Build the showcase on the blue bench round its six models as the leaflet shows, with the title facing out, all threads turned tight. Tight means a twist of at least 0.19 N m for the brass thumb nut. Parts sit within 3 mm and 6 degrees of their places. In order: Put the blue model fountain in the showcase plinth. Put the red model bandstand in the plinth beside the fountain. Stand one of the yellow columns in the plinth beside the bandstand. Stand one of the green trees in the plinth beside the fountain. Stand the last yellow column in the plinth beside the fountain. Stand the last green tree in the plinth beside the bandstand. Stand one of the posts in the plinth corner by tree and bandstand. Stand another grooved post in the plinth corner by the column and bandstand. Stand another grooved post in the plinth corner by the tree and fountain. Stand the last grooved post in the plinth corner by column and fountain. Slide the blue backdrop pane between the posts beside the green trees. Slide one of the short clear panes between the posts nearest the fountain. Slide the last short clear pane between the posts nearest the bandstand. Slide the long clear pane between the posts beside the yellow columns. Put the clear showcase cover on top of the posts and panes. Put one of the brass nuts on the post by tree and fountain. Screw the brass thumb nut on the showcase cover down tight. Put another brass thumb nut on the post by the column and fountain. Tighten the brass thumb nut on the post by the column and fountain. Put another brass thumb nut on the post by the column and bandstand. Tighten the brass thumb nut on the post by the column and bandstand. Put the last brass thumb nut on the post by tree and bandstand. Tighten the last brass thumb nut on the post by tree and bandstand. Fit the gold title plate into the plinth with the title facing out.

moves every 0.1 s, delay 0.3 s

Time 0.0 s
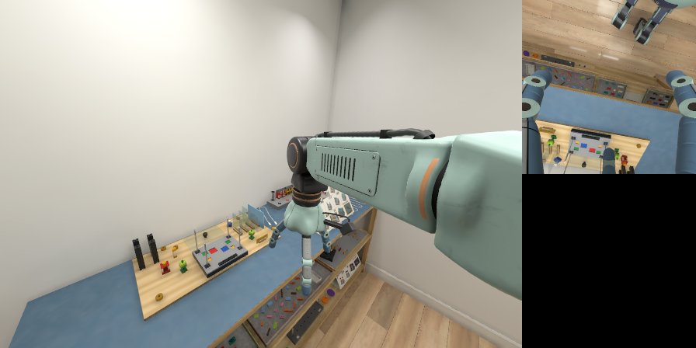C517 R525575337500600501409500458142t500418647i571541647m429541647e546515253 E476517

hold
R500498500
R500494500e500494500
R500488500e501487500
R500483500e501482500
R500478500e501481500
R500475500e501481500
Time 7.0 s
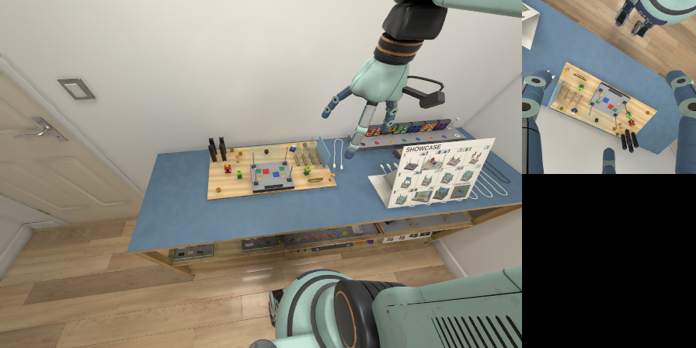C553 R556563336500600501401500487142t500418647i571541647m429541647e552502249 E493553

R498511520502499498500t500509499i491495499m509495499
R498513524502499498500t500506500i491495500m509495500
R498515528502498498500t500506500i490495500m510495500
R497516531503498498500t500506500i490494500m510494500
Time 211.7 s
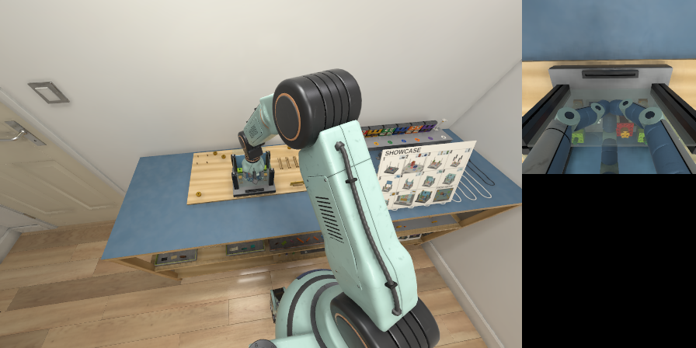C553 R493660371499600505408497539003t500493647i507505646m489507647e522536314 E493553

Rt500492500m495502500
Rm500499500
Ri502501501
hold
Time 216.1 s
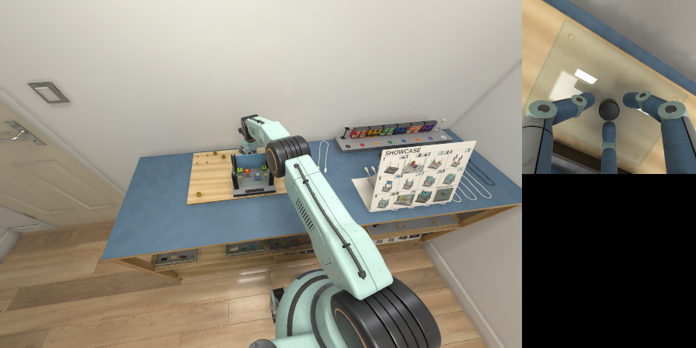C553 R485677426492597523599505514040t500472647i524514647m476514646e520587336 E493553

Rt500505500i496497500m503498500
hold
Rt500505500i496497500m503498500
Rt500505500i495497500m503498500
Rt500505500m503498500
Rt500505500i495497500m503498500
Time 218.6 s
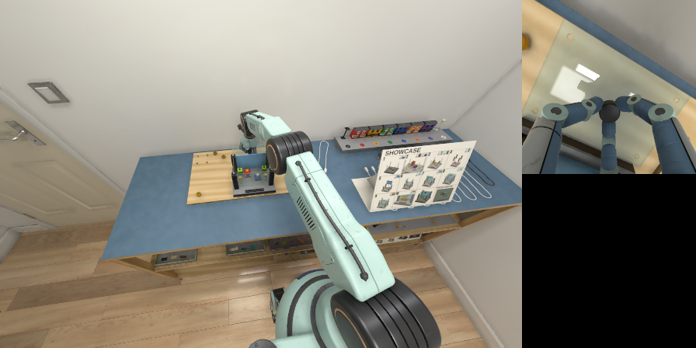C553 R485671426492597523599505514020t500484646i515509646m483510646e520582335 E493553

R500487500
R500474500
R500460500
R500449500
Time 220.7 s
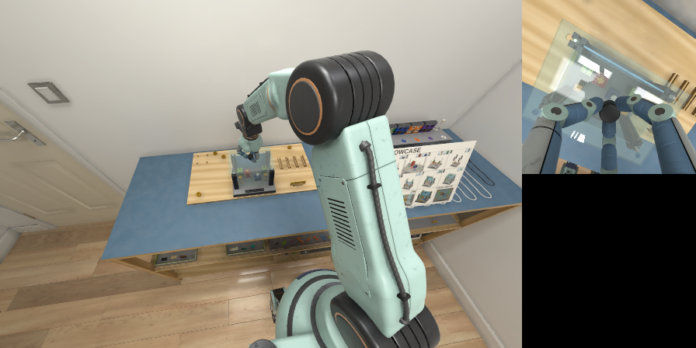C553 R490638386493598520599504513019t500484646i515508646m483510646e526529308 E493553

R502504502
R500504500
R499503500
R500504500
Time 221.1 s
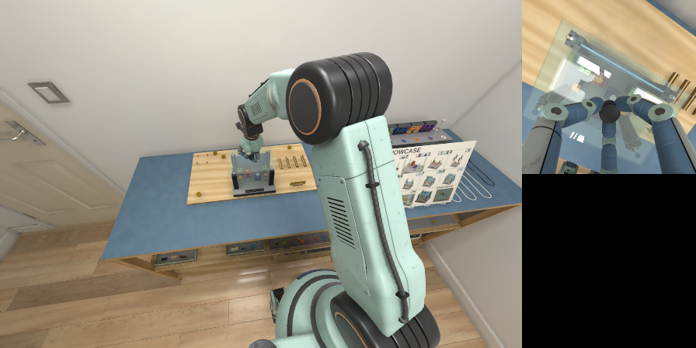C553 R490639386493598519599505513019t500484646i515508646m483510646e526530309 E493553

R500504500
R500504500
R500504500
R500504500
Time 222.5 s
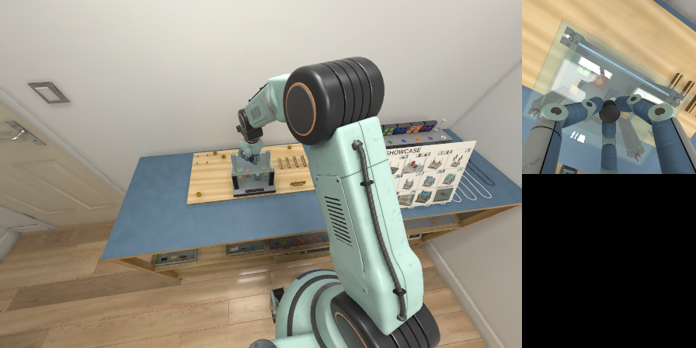C553 R490643386493598519599505513019t500484646i515508646m483510646e525531311 E493553

Rt500499500i501500500m499501500
Rt500497500i503501500m497501500
Rt500495500i504502500m496502500
hold
Rt500496500i503502500m499501500
Rm501500500
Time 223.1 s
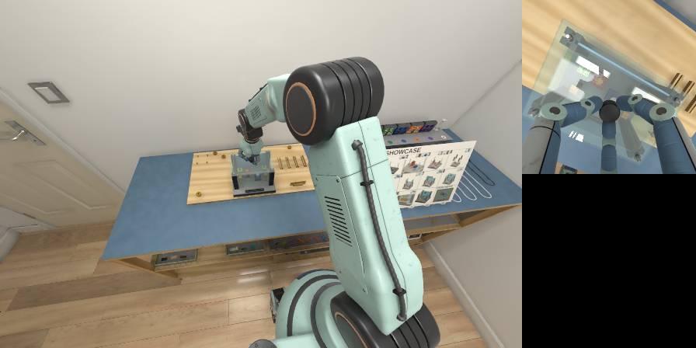C553 R490643386493598520599505513025t500481646i517510646m480511646e525531311 E493553

Rt500498500i502501500
hold
Rm500500501
hold
hold
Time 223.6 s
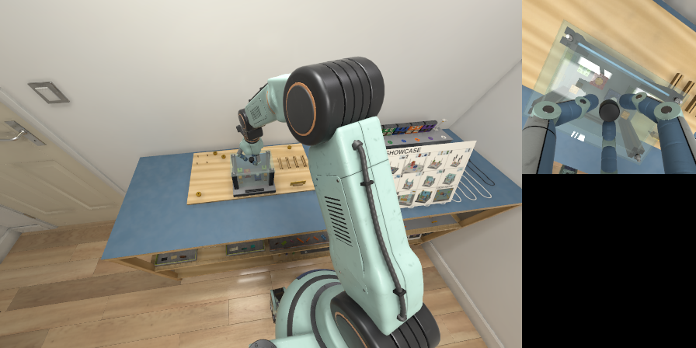C553 R490643386493598520599505513032t500476646i521512647m479512646e525531311 E493553

R500488500t500497500i502501500m498501500
R501475500
R502464502500497499500
R505460506501492498500
R512472514503482497500
R519487522504472495500
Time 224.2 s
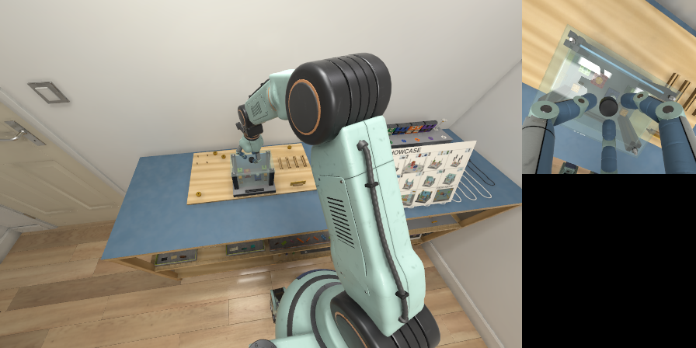C553 R491636386493598520599504513036t500474646i522513647m478513647e527528307 E493553

R522497525504467494500
R522500525504467493500
R522500524505467493500
R522500524505468493500
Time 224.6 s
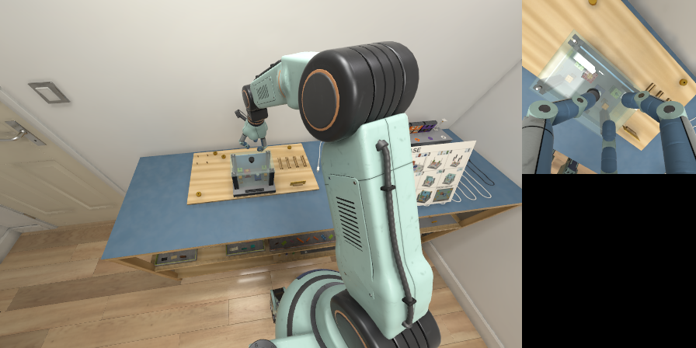C553 R496625393492597522590497544037t500473646i523513647m477513647e531527308 E493553

R522500524505468493500
R521501524506467493500
R521500525506467492500
R522500524506468492500
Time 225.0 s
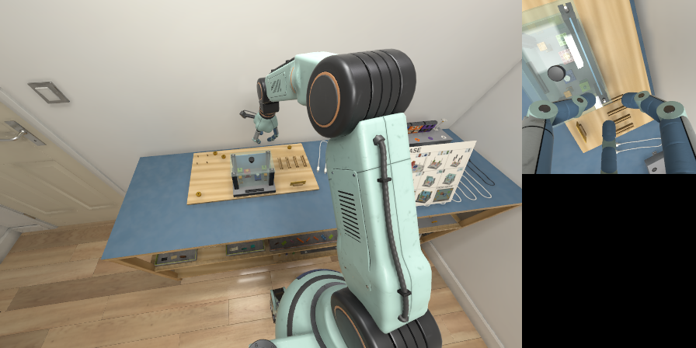C553 R506625404491597524558485580037t500473646i523513647m477513647e535531314 E493553

R522500524506468492500
R521501524506468491500
R522501525506468491500
R521500524506468491500
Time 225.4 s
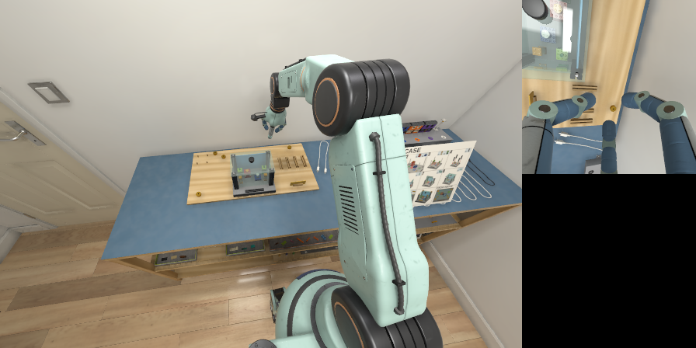C553 R516625415489595528511473596037t500473646i523513647m477513647e539535319 E493553

R521500524507468491500
R521500524507469490500
R521500524507469490500
R522501524507469490500
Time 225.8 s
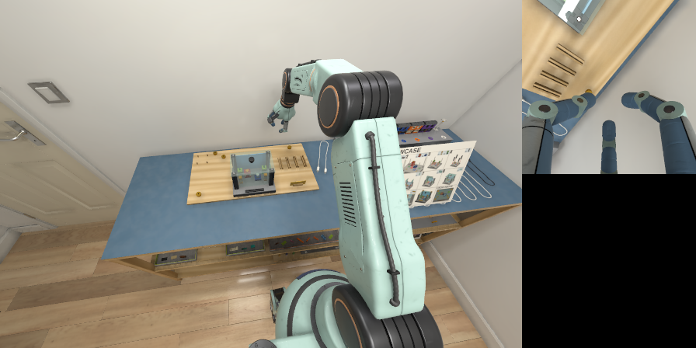C553 R525625426488594531461467586037t500473646i523513647m477513647e544542325 E493553

R522501524507468489500
R522502524507468489500
R521507524507469489500
R519515522507473490500
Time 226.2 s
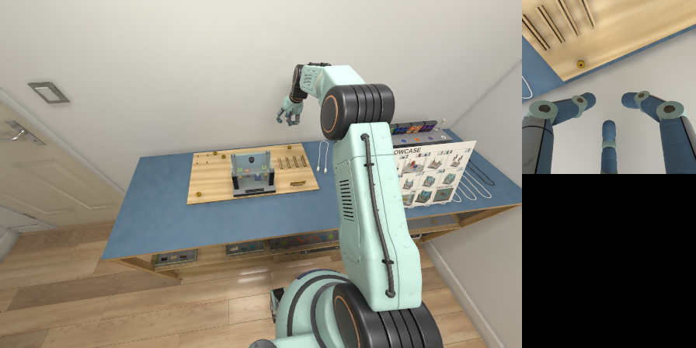C553 R535626436487593534422469554037t500473646i523513647m477513647e548551331 E493553

R512528514505483494500
R504537505502494498500
R500534501
R499523500
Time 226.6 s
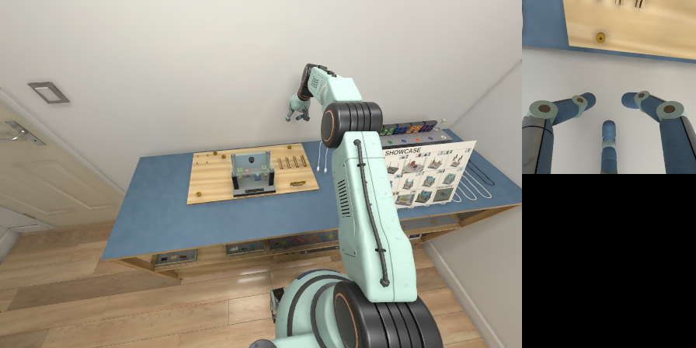C553 R543630446486592538403479514037t500473646i523513647m477513647e552564337 E493553

R500513499
hold
hold
hold
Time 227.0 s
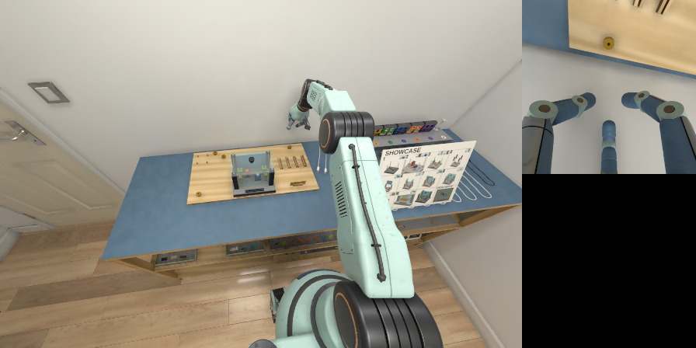C553 R543643447485591538403480511037t500473646i523513647m477513647e552568338 E493553

R500509500
R500519500
R500528500
R500533500
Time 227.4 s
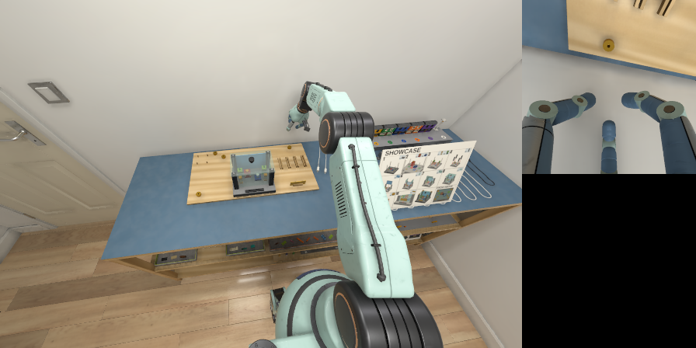C553 R544644447485591538403480511037t500473646i523513647m477513647e552568338 E493553

R500537500
R499537500
R499533500
R500528500
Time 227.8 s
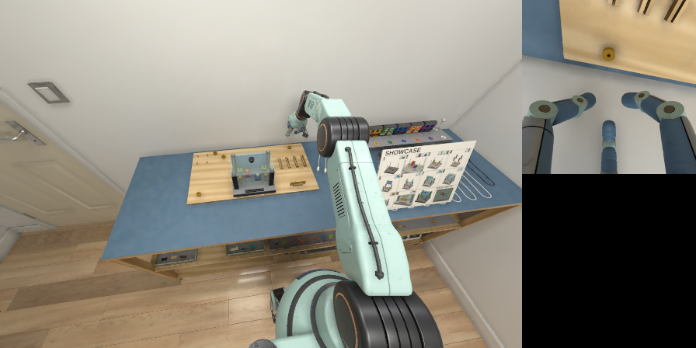C553 R544656446485591538403480512037t500473646i523513647m477513647e552576340 E493553

R500522500
R500516500
R500508500
hold
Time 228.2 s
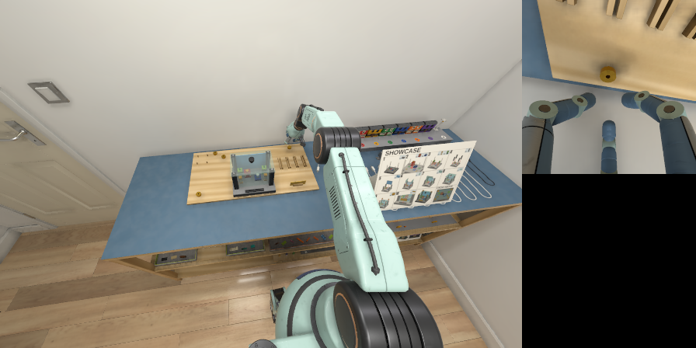C553 R543670446485591538403480512037t500473646i523513647m477513647e552584341 E493553

hold
hold
R501507499
R502514498500499500500
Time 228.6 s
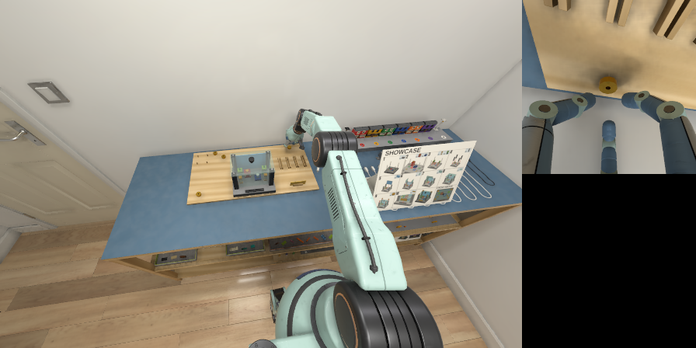C553 R543673447485591538403480512037t500473646i523513647m477513647e552585342 E493553

R501516499
R500512500
R500506500
hold
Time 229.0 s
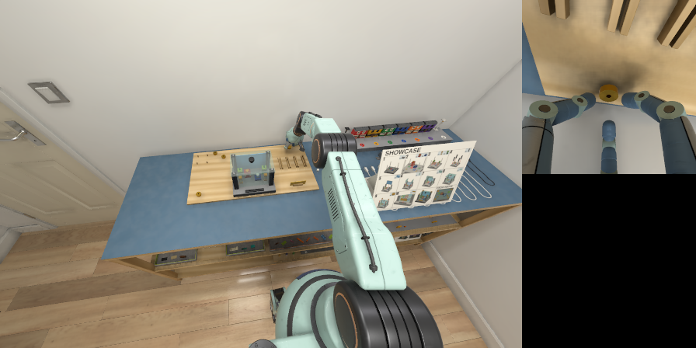C553 R544678446485591538403480511037t500473646i523513647m477513647e553588342 E493553

Rt500500501
hold
Rt500504501i496498500m505497500
Rt500505500
Rt500505500i496498500
Rt500506500i496497500m504498500
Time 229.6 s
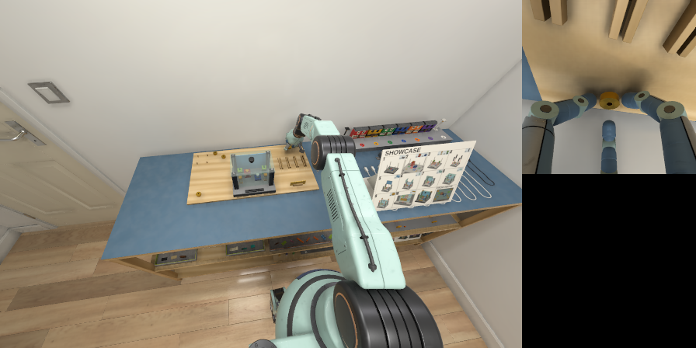C553 R544679446485591538403480511036t500474647i522513647m478513647e553589342 E493553

Rt500501500i499499500m501499500
Rt500505498i494496497m506496497
Rt500508496i489494495m511494495
Rt500511495i487492493m513493493
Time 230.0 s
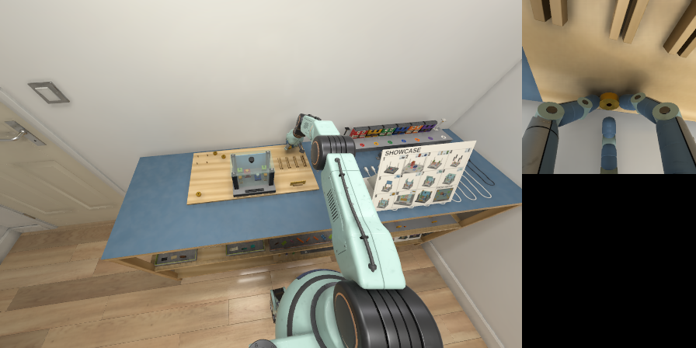C553 R544679446485591538403480511026t500479647i519511647m483510647e553589342 E493553

Rt500507497i493494496m505497497
Rt500504499i499494499m498501502
Rt500505498i498492498
Rt500504499i499492499m497502502
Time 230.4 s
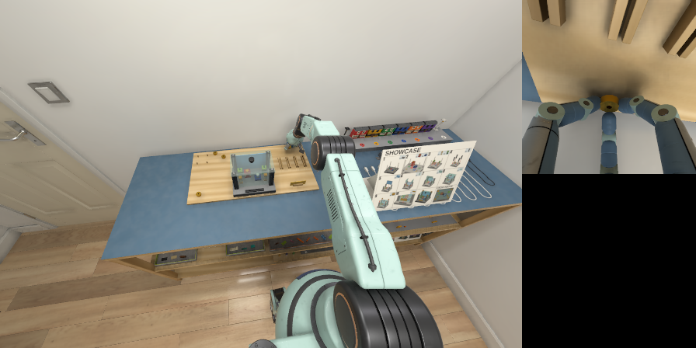C553 R544679446485591538403480511015t500481646i514512645m493504641e553590342 E493553

hold
R500498500
R500488500i496494497
R499474500
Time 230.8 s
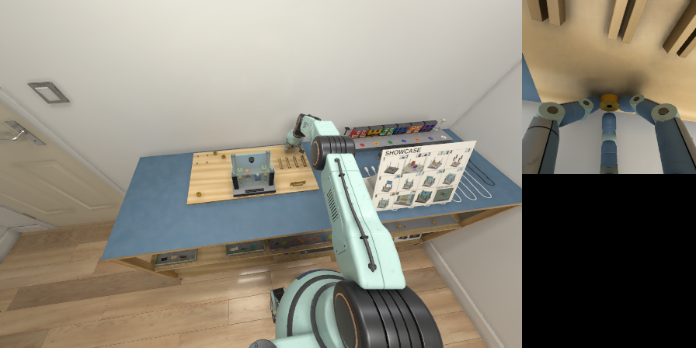C553 R544679446485591538403480511019t500481646i517511647m490506644e553589342 E493553

R498460498500499499500
R496451495499496499500
R492446491499493499500
R488445486498489499500t500506497i494494497m501499499
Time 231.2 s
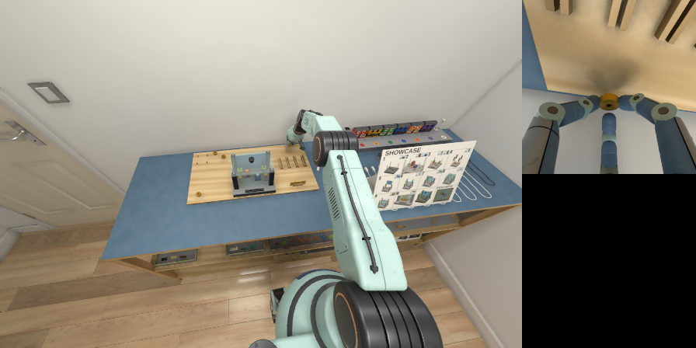C553 R543669446485591538403480510019t500480647i517510646m490506644e552581341 E493553

R481450477497482498500t500507497i493493496m503498498
R475459469497476498500t500508497i492492496m504498498
R469472462498472498500t500508497i490491495m504498498
R464483457498468499500t500509496i489490494m504498498
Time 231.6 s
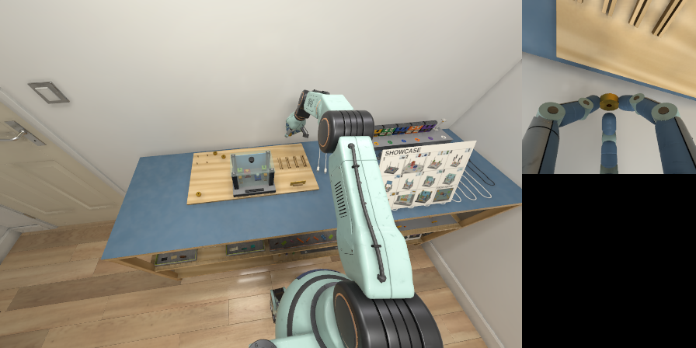C553 R538646439481592533402482493018t500481646i517511646m490505643e551562336 E493553

R462493454498465500500t500510496i489489494m504498498
R463498455499465501500i491488494
R466501459500468502500
R471501465501473503500
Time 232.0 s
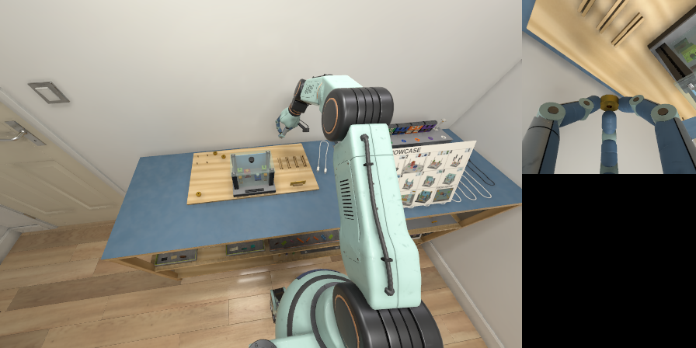C553 R523637421471593520414484451014t500481646i515511646m494504641e547547328 E493553

R477501473501479503500
R485500482500486503500
R492501490500492502500t500508496i494489495m500499500
Rt500507497i496490497m498501501
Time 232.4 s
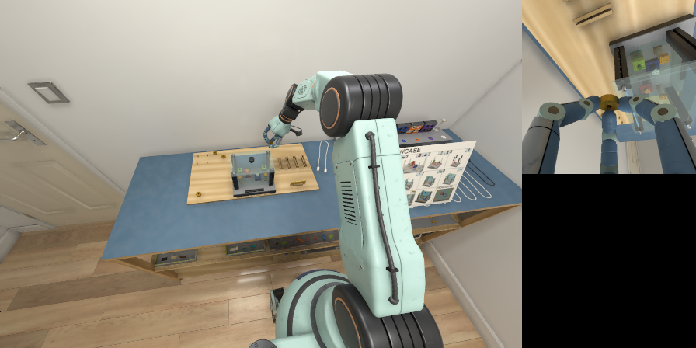C553 R510637405462592509442483421014t500481646i516511646m494504641e543540323 E493553

hold
Rt500505498i498493498m495503502
hold
R500502500i496494497
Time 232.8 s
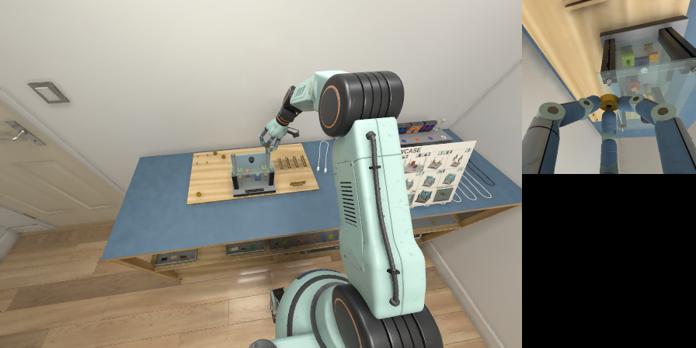C553 R508638402460592506448483417015t500481646i517510646m493504642e543540323 E493553

R501504500t500504498
R501506500
R502506501
R502506500
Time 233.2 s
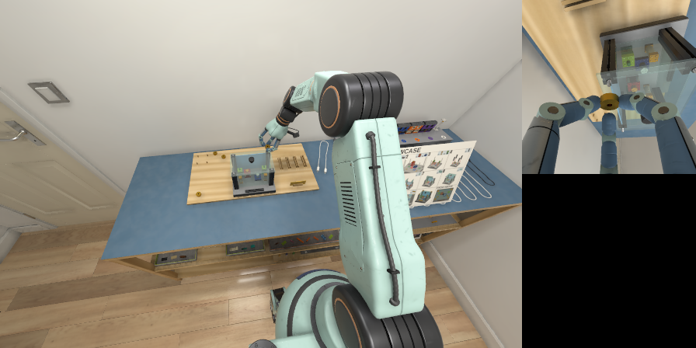C553 R508638403460592506448483417019t500481646i518510647m490506643e543540323 E493553

R501505500
R500504500
R500504500
R500505500
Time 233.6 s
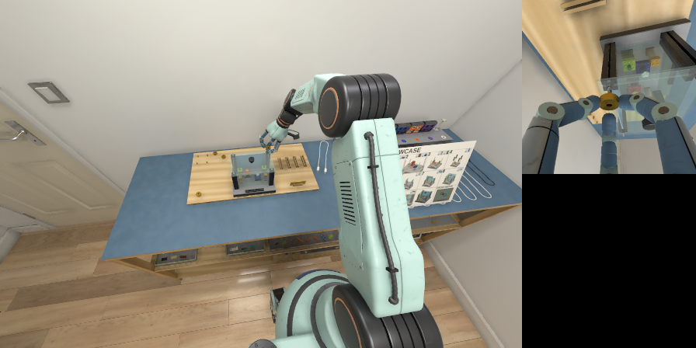C553 R508641403460592506448482417019t500480646i518510646m490506643e543541324 E493553

R500505500
R500504500
R500503500
hold
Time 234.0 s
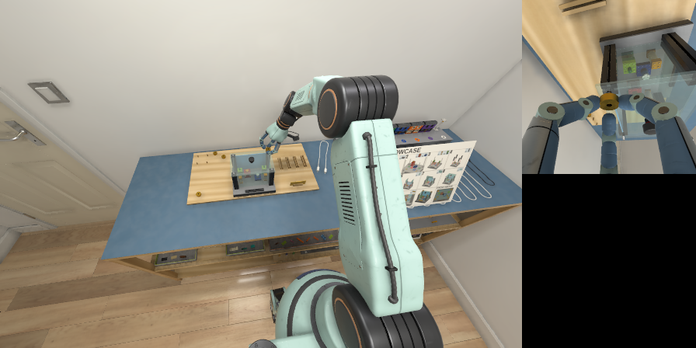C553 R508643403460592506448482417019t500480646i518510646m490506643e543542325 E493553

hold
Rt500504499i497496498
Rt500501500i499499500
Rt500499500i501500500m499501500
Rt500496500i503501500m497502500
Rt500495500i504502500m495503500
hold
Ri502501500m495503501
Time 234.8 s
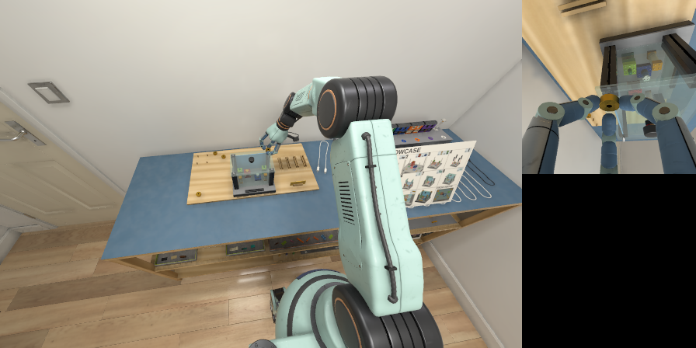C553 R508644403460592506448483417022t500479646i518511646m489507643e543543325 E493553

Rm494503502
R500500500500499499500i501500500m494503502
R500500500500494495500m495503502
R500500501501489492500t500499500
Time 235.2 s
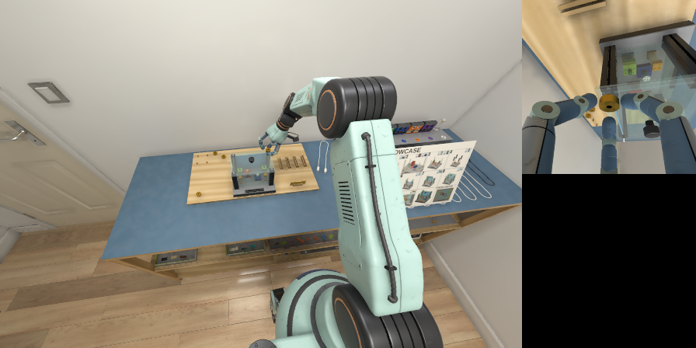C553 R508644403460592506448483417031t500475647i521513646m483510644e543543325 E493553

R500500501502486491500m498501501
R500500501502486491500
R500500500501486491500
R501501500502486491500
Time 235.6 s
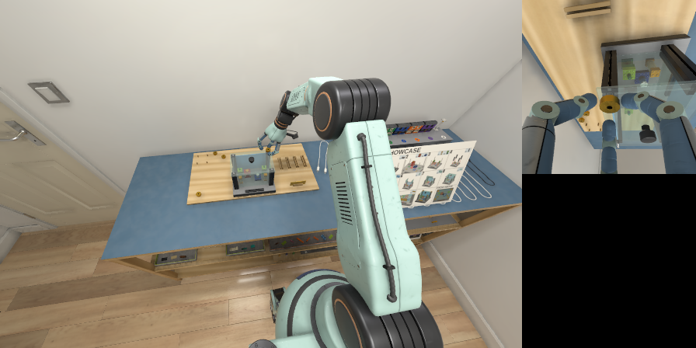C553 R509644403469595502458489410035t500474647i522513646m478513646e540544326 E493553

R500501500502486491500
R499500500502486491500
R500500500501486490500
R500501500501486490500
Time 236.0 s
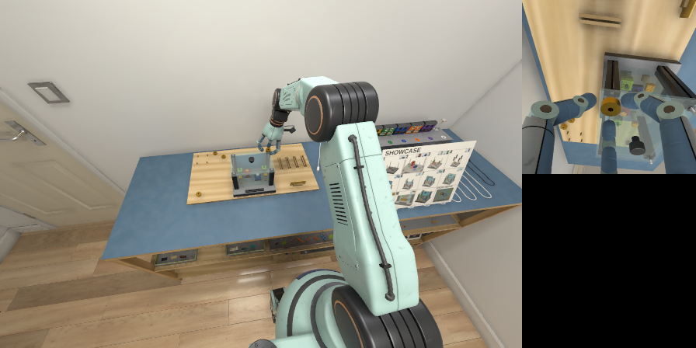C553 R509644403482598500477495403036t500474647i522513646m478513646e537546326 E493553

R500501500502487491500
R500500500502489493500
R500500500501494496500
hold
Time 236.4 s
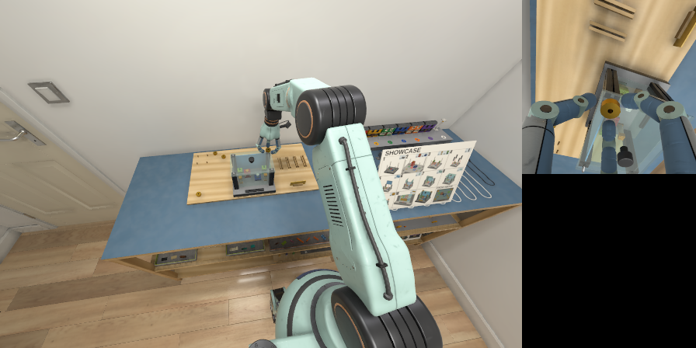C553 R510645403496600500498499400036t500474647i522513646m478513646e532548326 E493553

hold
Rt500501500
R500500499t500505500i497498500m504498500
R500499499500502500500
R500499499500504500500t500505500i497498500
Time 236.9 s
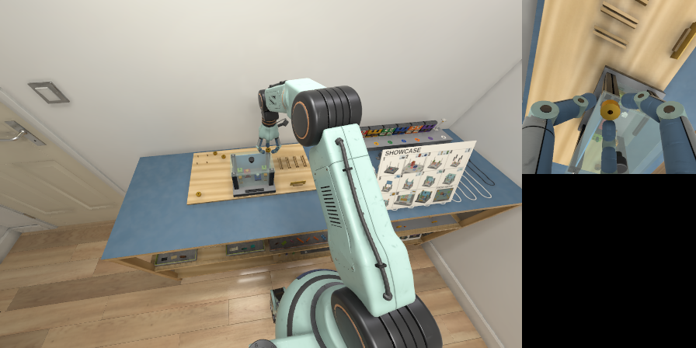C553 R510645403500600500503500400036t500474647i522513646m478513646e531548326 E493553

R500500499500507500500t500505500i496498500m504498500
R500500500500513500500t500505500m504498500
R500500500500521500500t500505500i496498500m504498500
R501500500500536500500t500499500i496498500m504498500
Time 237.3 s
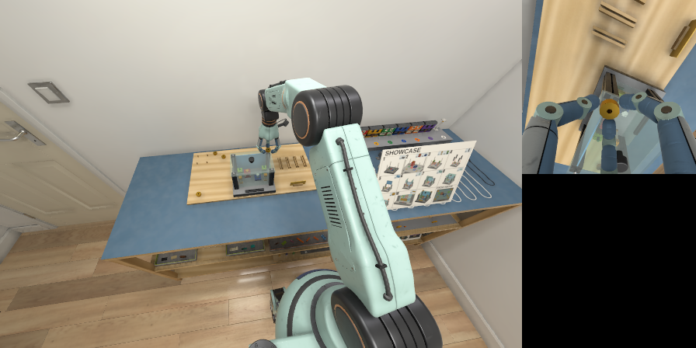C553 R510644402500600500499500400027t500479647i519511646m481511646e531547326 E493553

R501500500500549500500i496498500m499500500
R500500500500555500500t500507497i495497497m506496497
R500500500500556499500t500514495i489494494m512492493
R500500500500558499500t500517492i483492490m518488489
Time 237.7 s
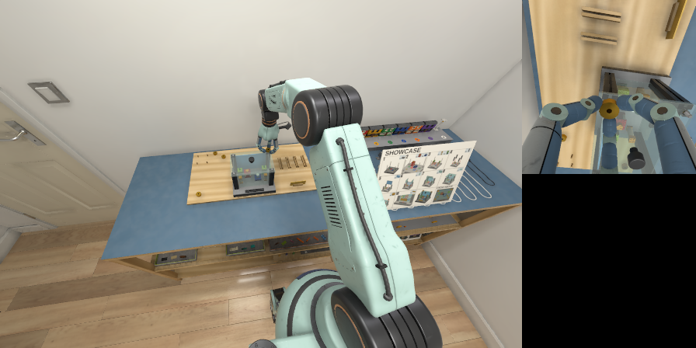C553 R510644402500600500457500410022t500481647i516509647m484510647e532547326 E493553

R499500500500558500500t500515493i483493491
R499500500500557500500m516487490
R499500500500558500500i483494491
R499500500501557500500
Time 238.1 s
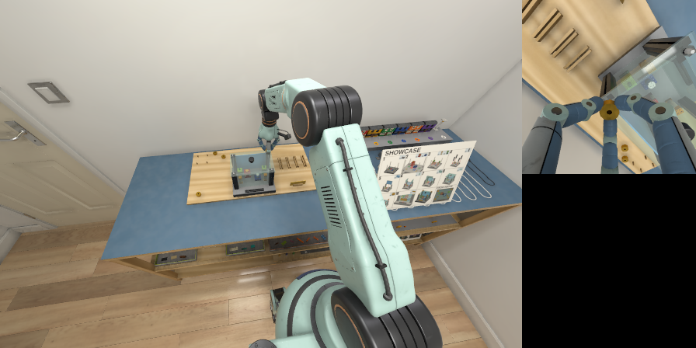C553 R510644402500600500404500472018t500484646i516507646m486510646e531548326 E493553

R499500500501557500500
R499500501500558500500
R500500501500558500500i483495491
R500500501500556500500
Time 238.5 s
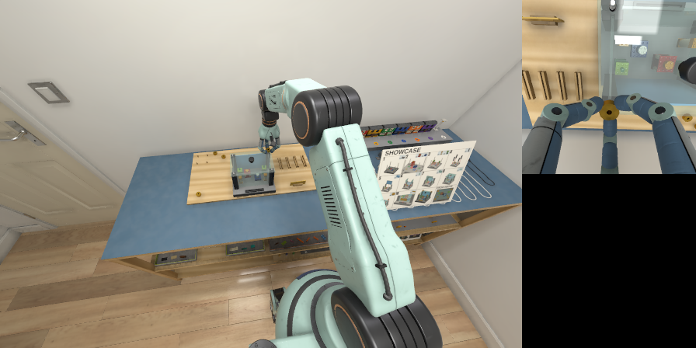C553 R510645402500600500416500554018t500484646i515507646m486510646e531547326 E493553

R500500501500557500500
R500500501500558500500t500514493i483495491m515487490
R500500500501557500500
R501500500501556499500
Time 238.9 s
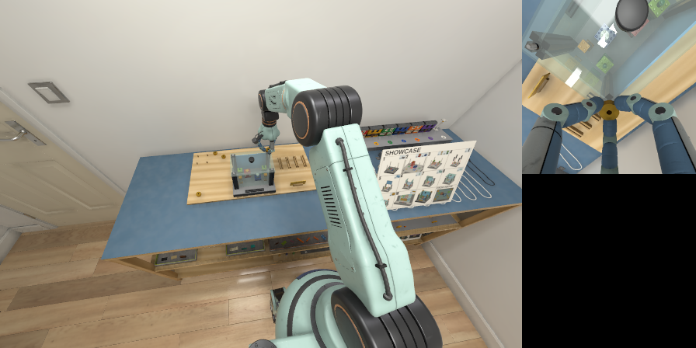C553 R510645402500600500487500599018t500484646i515507645m485510646e531548326 E493553

R501500500500557499500
R501500500500557500500
R501499500500558500500
R501499500500557500500i483496492m516487490
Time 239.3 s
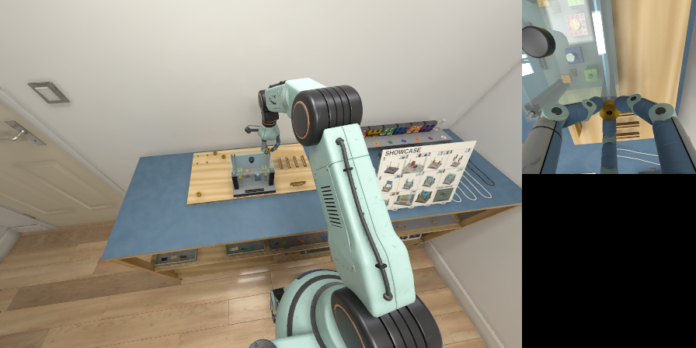C553 R510645402500600500566500575018t500484646i515508645m485509646e531548326 E493553

R501500499501556500500
R501500499501556499500
R501499499500557499500
R500500499500558500500
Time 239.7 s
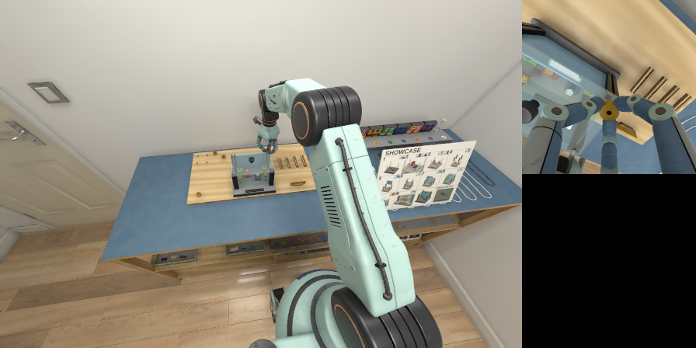C553 R510645403499600500600501498018t500484646i515508646m485509646e532548326 E493553

R500500499500553500500
R500499499500533500500
R500500499500512500500
hold
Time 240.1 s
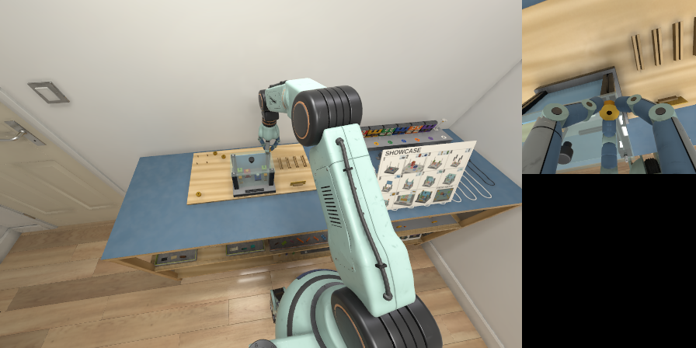C553 R510645403500600500564501423018t500484646i515508646m485509646e532548326 E493553

hold
R499499499500497499500t500510495i487496494m512490493
R499499499500492499500t500503499i496499498m504496498
R500500499500474500500t500499500i501500500m499501500
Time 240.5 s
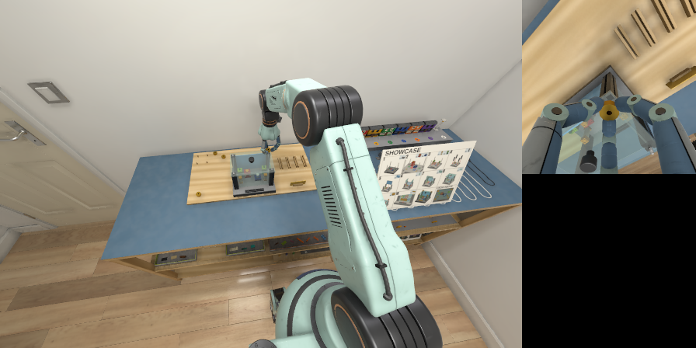C553 R510645403499600500547501412018t500484646i514509646m485509646e532548326 E493553

R500500499499455501500t500497500i503501500m498502500
R499500499499447500500t500496500i504502500m497502500
R500500499500445500500
R500500499500445500500t500498500i501501500
